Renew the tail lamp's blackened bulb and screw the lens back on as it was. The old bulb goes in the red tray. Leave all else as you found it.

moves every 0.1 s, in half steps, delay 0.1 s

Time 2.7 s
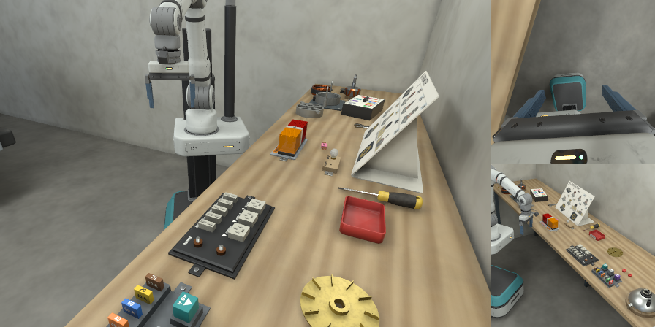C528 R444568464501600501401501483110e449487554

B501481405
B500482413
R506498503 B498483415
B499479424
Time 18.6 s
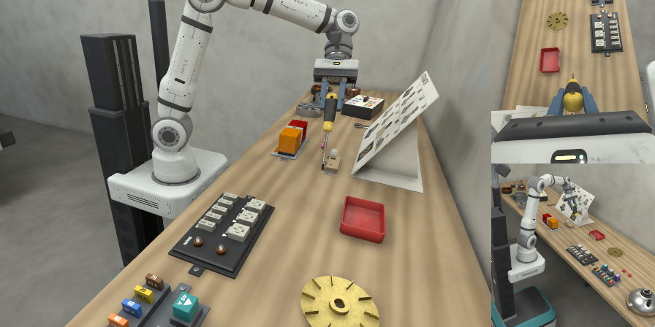C528 R558554438487584447405505532031e474489466

R489452589522512490500
R490462591522512490500
R487468593522510490500
R487476593523510491500
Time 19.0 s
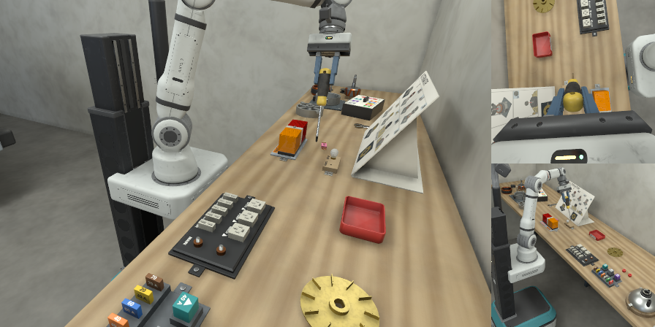C528 R556543457491592462409507540031e469488468

R489482592523512491500
R488488590525512492500
R485496582527514491500
R486502571532516491500
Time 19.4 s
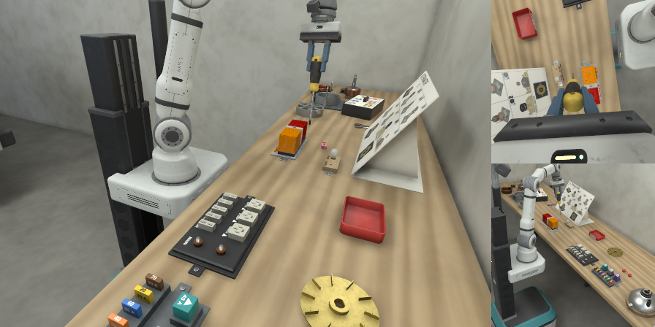C528 R553538477495598479413506548031e466487469

R487510549528514493500
R490512527520512495500
R495512512512508497500
hold
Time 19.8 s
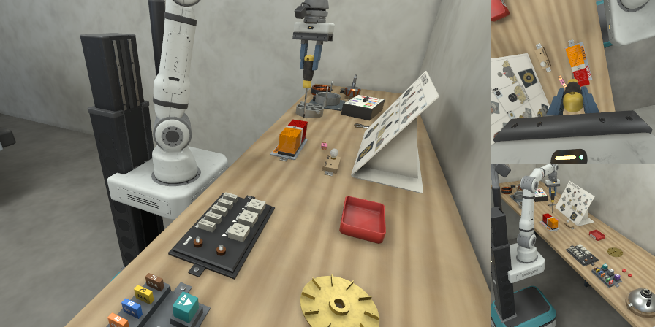C528 R551540488499600498418501557031e461486468

hold
hold
R489506497
R478514494
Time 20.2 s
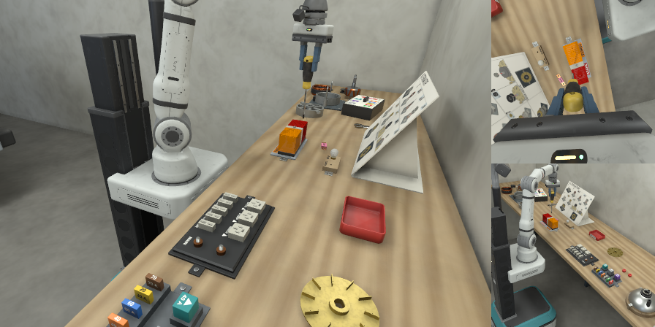C528 R551540488500600500419500559031e460486468

R467518491
R467520491
R478520494
R489520497
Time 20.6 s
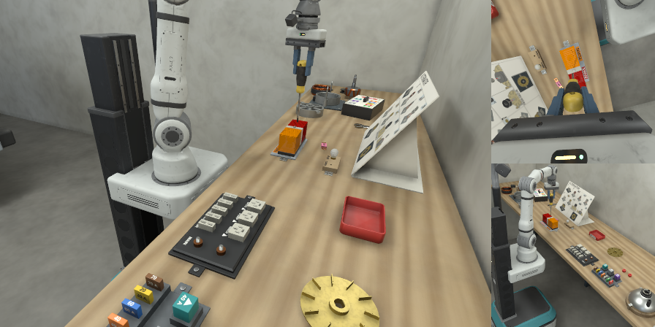C528 R545544487500600500419500559031e454486467

R497518499
R500514500
hold
R500506500
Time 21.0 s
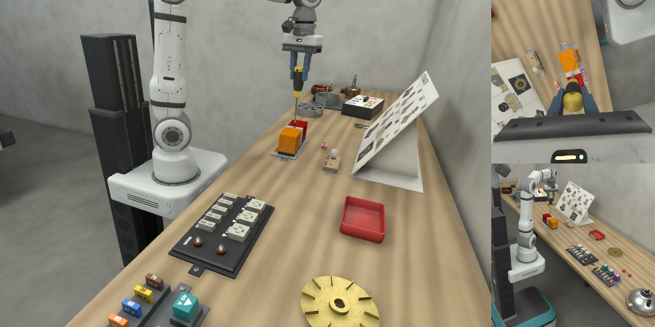C528 R544547487500600500419500559031e453485467

hold
hold
R503506498498456501500
R505506497498412501500
R508506498498390501500
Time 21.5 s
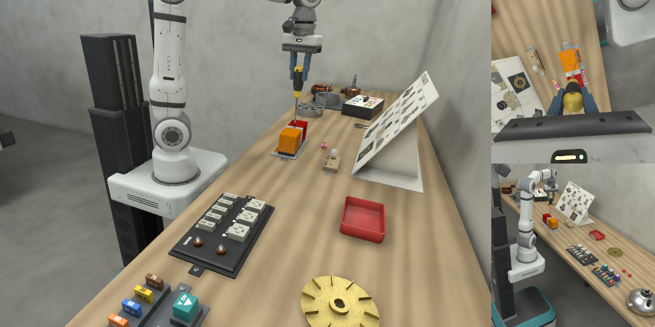C528 R544548487500600500413500549031e453485467

R508504498498382501500
R509504499498378501500
R507504500498378501500
R506504503500378500500
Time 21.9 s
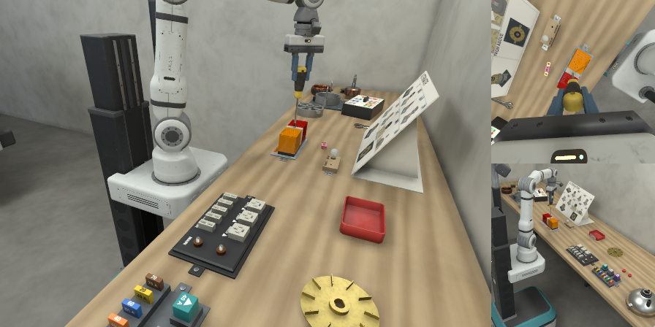C528 R545548486500600500406500467031e454486467

R507504505500378500500
R506504506498378501500
R504504507498378501500
R504504507500378500500
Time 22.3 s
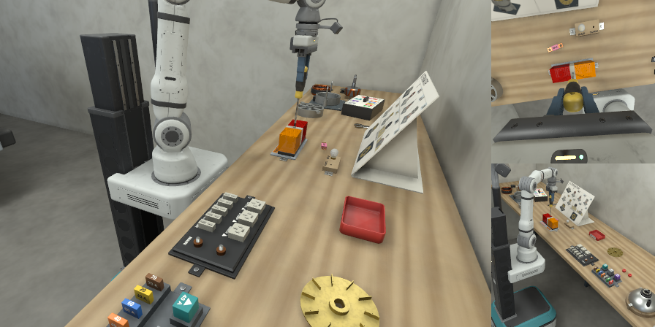C528 R546548487500600500466500406031e456486467

R502504508500378500500
R501504509498378501500
R498504508500378500500
R497504506500378500500
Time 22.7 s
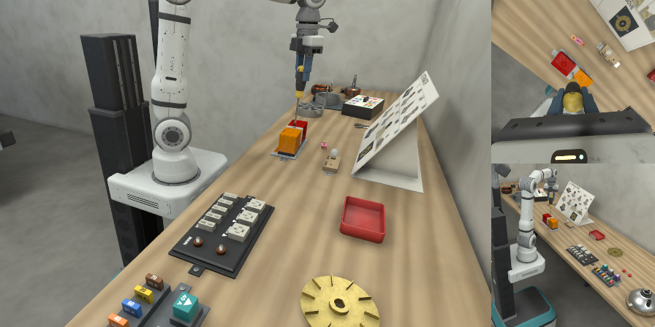C528 R547548489500600500552500414031e456486467

R496504505500378500500
R496504505500378500500
R495504503500378500500
R494504501500378500500
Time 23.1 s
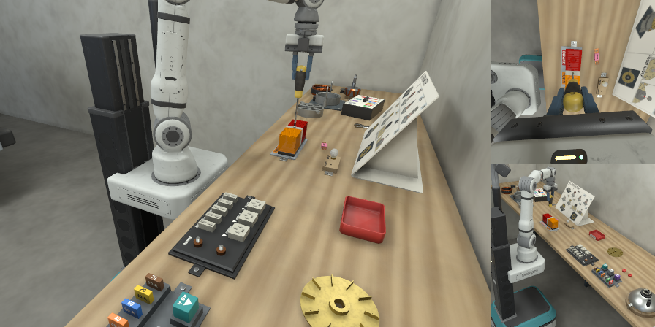C528 R546548490500600500599500486031e456486467

R493504500500378500500
R495504499500384500500
R495502499501398502500
R497494499501436502500
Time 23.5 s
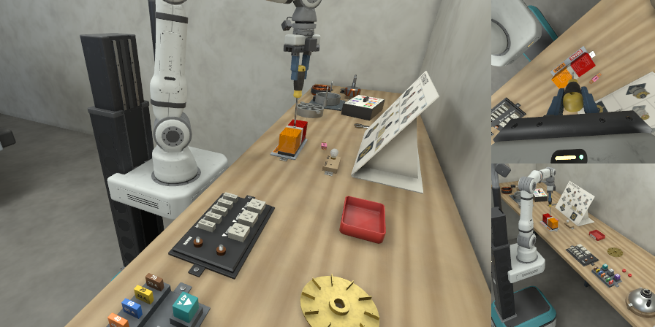C528 R544548489500600500574500567031e454485467

R500486500500482500500
R501484502500538500500
R504490502500582500500
R506498503502608499500
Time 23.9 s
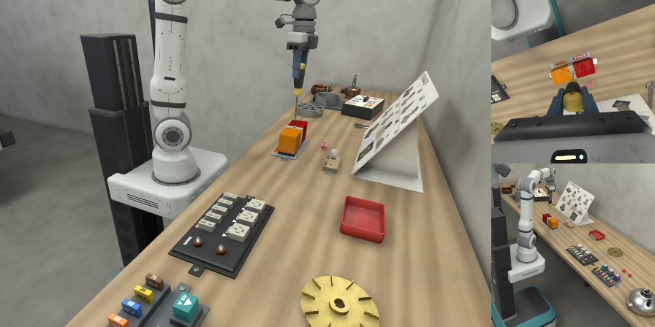C528 R544546489500600500562500578031e454486467

R508500502502616499500
R506498499500620500500
R508498498500620500500
R507500496502620499500
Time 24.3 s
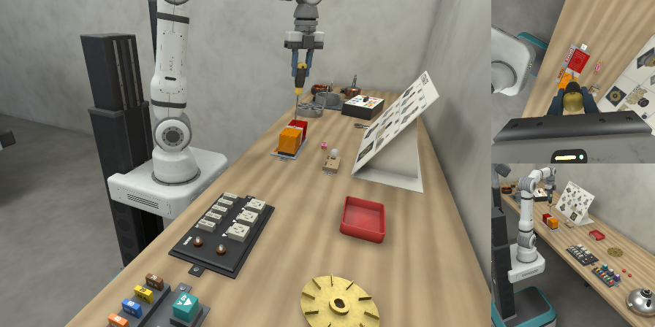C528 R545545490500600500600500507031e455486467

R505500497502622499500
R504500495500622500500
R503500494500620500500
R502500492502620499500
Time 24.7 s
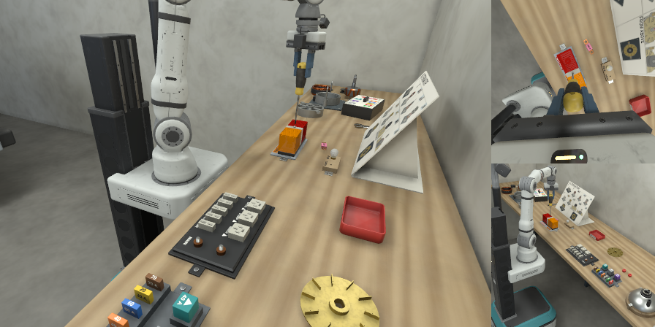C528 R547545489500600500568500426031e456486467

R500498493502622499500
R499498494500622500500
R496500493500620500500
R494500494502620499500
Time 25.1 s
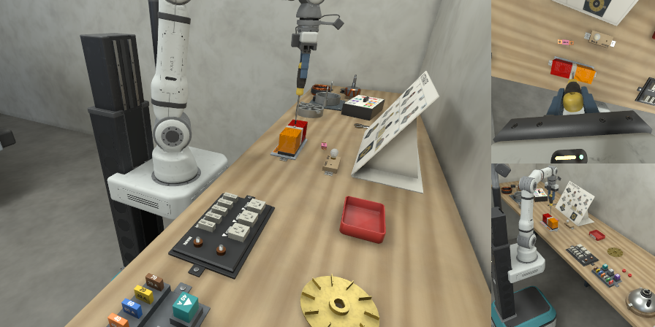C528 R547545487500600500485500401031e456486467

R494498494502620499500
R494498497502622499500
R492500498502622499500
R491498501502620499500
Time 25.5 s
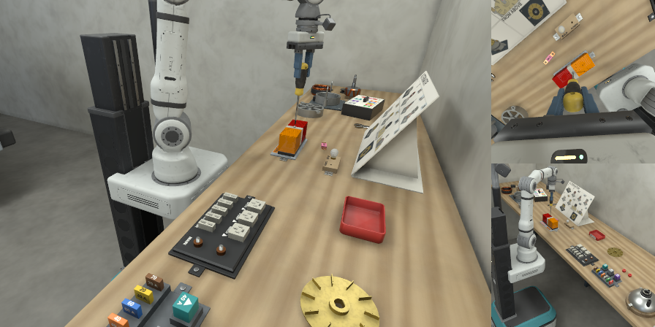C528 R546545486500600500414500449031e455486467

R494500501500620500500
R494504501500614500500
R492508502500600500500
R494510501502562499500
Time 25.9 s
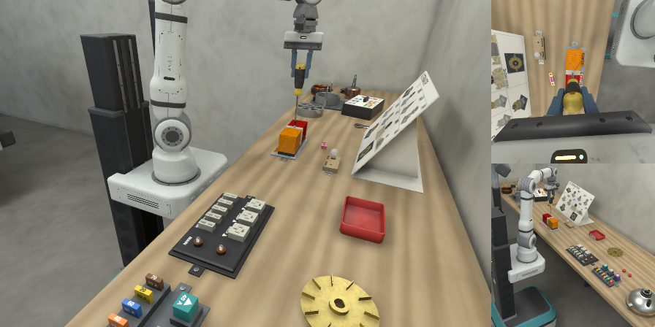C528 R544546486500600500406500533031e453485467

R498514501500524500500
R500510500
hold
hold
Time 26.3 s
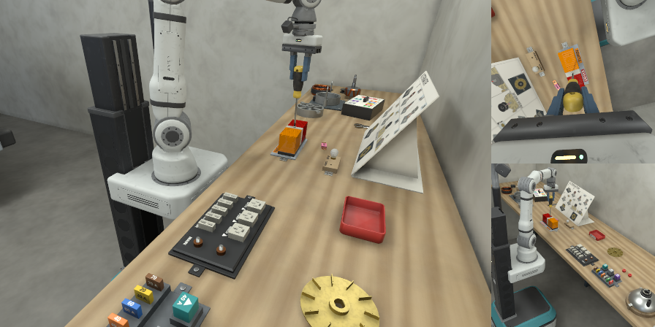C528 R543548487500600500419500558031e453485466

R503504498499456503500
R505506497498412501500
R508506498498390501500
R508506498498382501500
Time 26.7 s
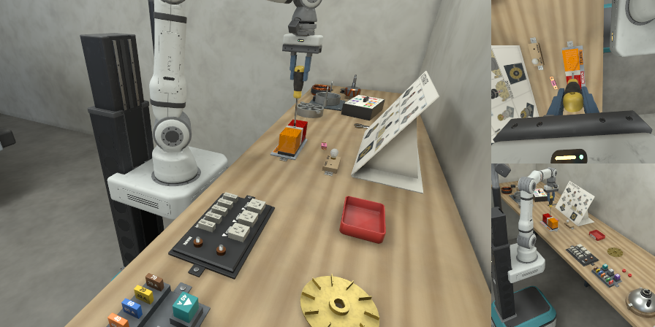C528 R544548486500600500405500531031e453485467

R509506499499378503500
R510506501500376500500
R508506502500376500500
R507506505500378500500
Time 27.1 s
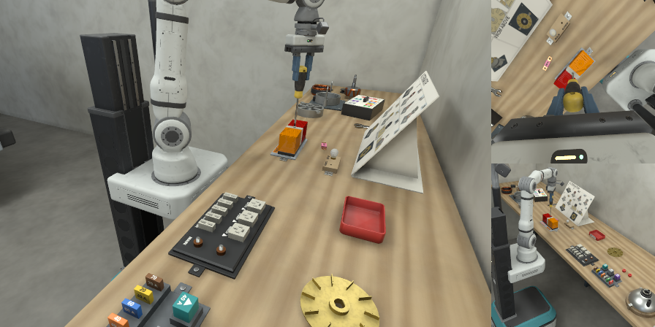C528 R546548486500600500415500447031e455486467

R506506506500378500500
R504506507500376500500
R502506508500376500500
R502506508498376501500
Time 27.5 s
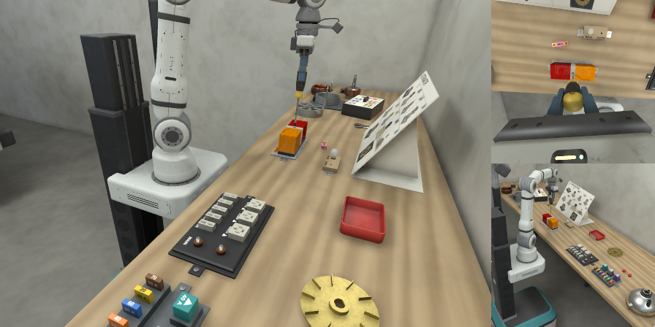C528 R547548487500600500487500401031e456486467

R501506509498376501500
R498506508500376500500
R497506506500378500500
R496506505500378500500
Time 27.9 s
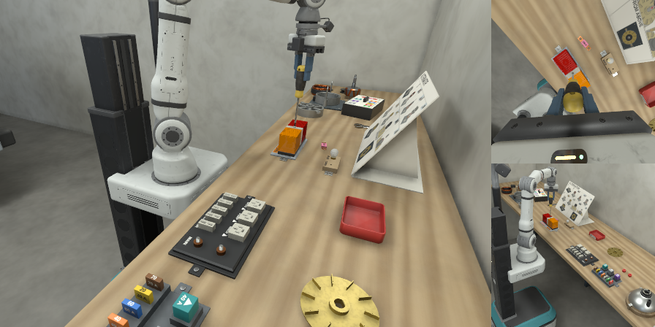C528 R547548489500600500569500428031e456486467

R496506505498376501500
R493506504500376500500
R494506501500376500500
R493506500500378500500
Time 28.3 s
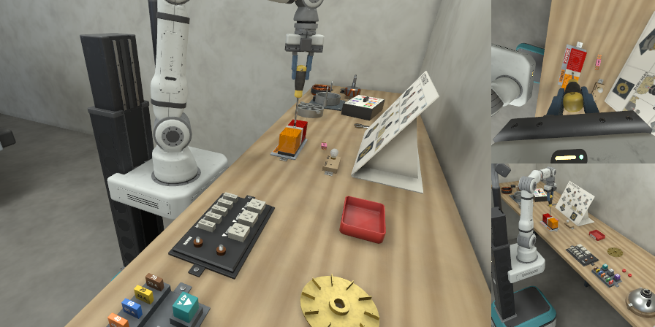C528 R545548490500600500600500509031e455486467

R495506499500384500500
R496504498498396501500
R499494498501436502500
R500486500501482502500
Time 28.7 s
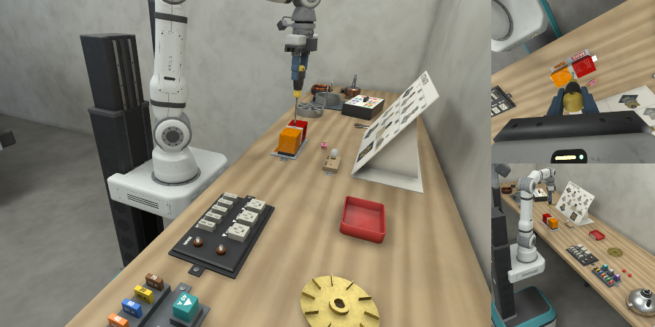C528 R544547489500600500561500579031e454485467

R501484502500536500500
R504490502500580500500
R506498503502608499500
R507500500502618499500
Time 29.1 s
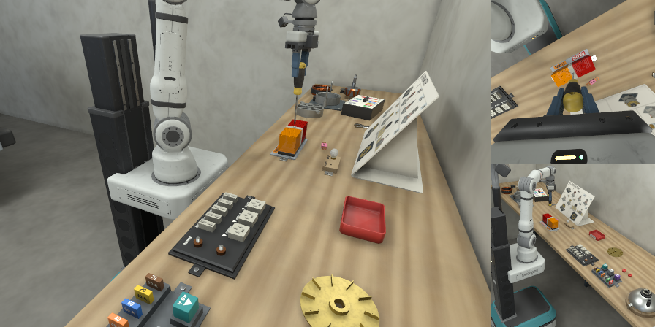C528 R544545490500600500575500566031e454486467

R507498500500620500500
R508498498500620500500
R507500496500620500500
R504500495500620500500
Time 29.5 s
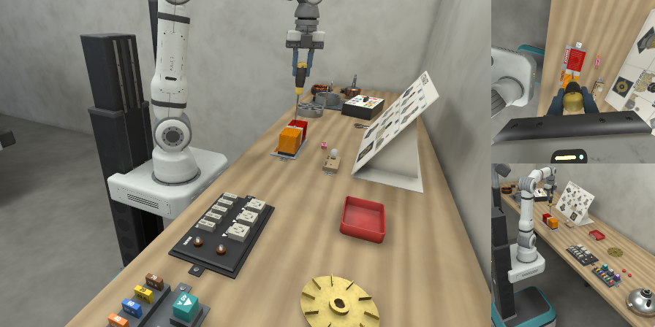C528 R546545490500600500599500484031e456486467

R504500495500622500500
R503500494502622499500
R500498493502620499500
R500498493500620500500
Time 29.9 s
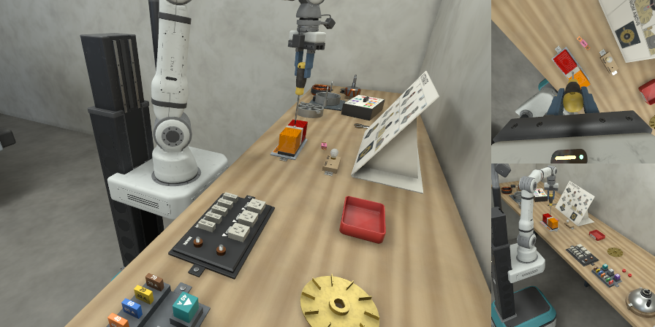C528 R547545488500600500550500413031e456486467

R499500494500622500500
R499500494502622499500
R494498494502620499500
R494500494500620500500
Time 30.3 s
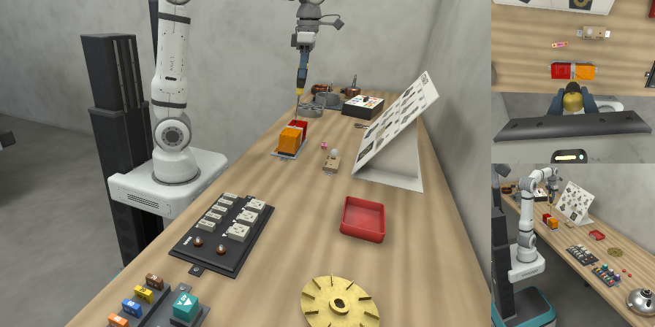C528 R547545487500600500464500407031e456486467

R494500497500620500500
R492498498502622499500
R491498501502622499500
R494500501500620500500
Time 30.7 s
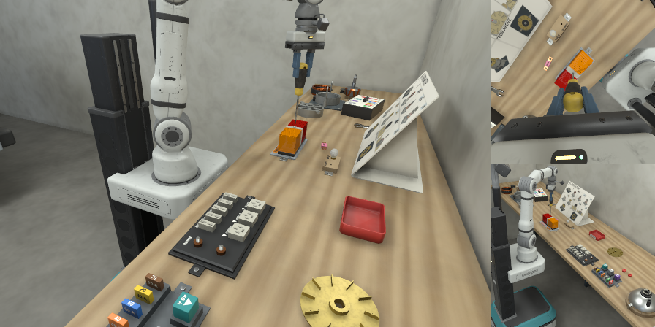C528 R545545486500600500405500469031e454486467

R494504501500614500500
R492508502502600499500
R494512501502562499500
R498514501500524500500
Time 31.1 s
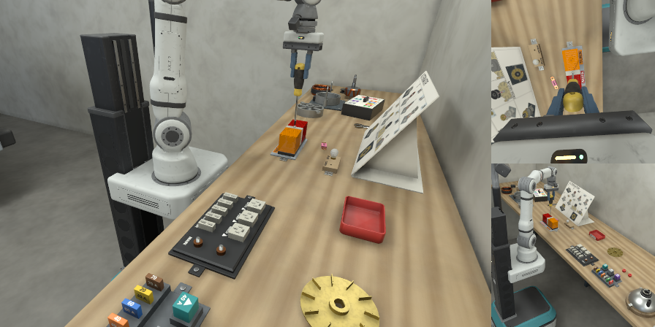C528 R544546487500600500413500549031e453485467

R500510500
hold
hold
hold
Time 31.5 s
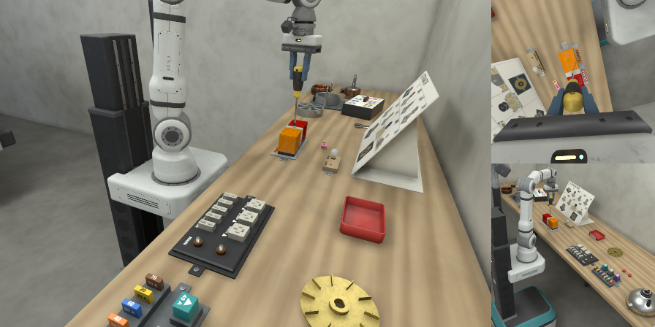C528 R543548487501600500419500558031e452485466

R504506500499456503500
R506506499498412501500
R508506498498390501500
R508506498498382501500
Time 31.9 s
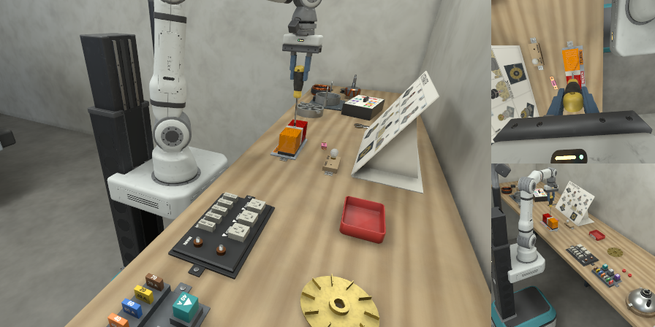C528 R544547486500600500405500531031e453485467

R509506499498378501500
R510506501498376501500
R508506502500376500500
R507506505500376500500
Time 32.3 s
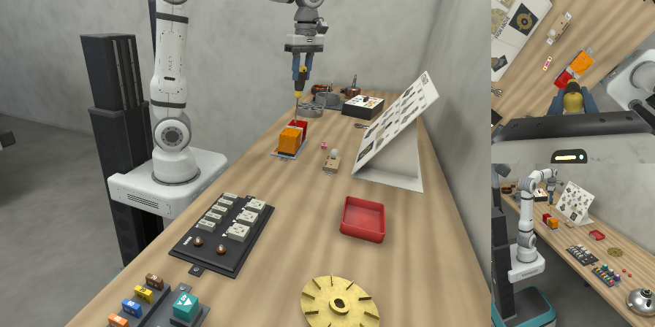C528 R546547486500600500415500448031e455486467

R506506506500376500500
R504506507498376501500
R504506507500378500500
R502506508500378500500
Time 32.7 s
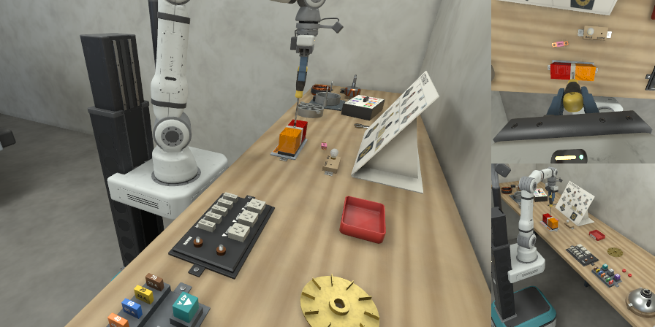C528 R547547487500600500488500401031e456486467

R501506509498376501500
R498506508498376501500
R497506506500376500500
R496506505500376500500
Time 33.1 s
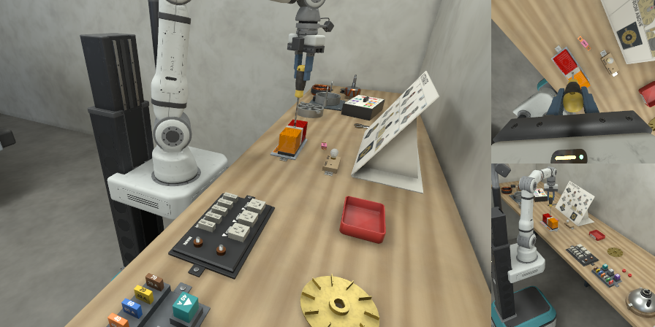C528 R547547489500600499569500428031e456486467

R495506503500376500500
R495506503500378500500
R494506501500378500500
R494506501498378501500
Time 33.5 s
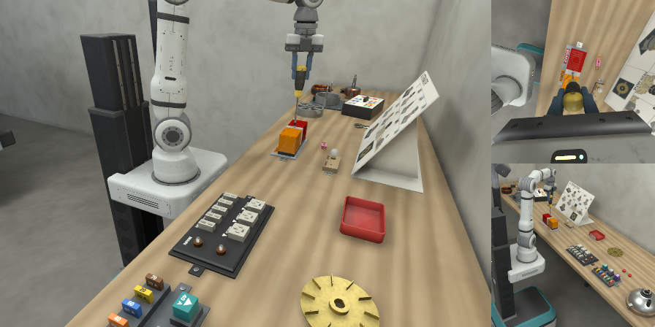C528 R545547490500600500600500508031e455486467

R495506499498382501500
R495504496501396502500
R498494497501436502500
R500484500500482500500
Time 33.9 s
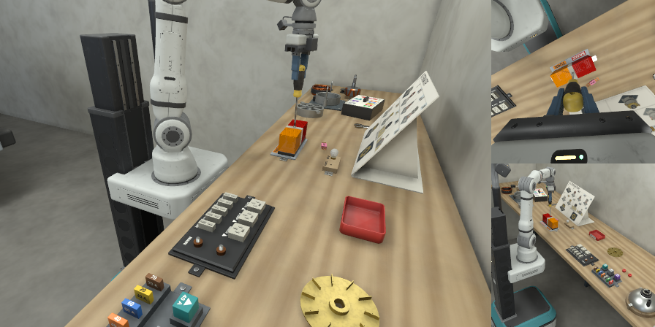C528 R544547489500600500561500579031e454485467

R501484502500536500500
R504492502500580500500
R506498503500606500500
R508498502502618499500
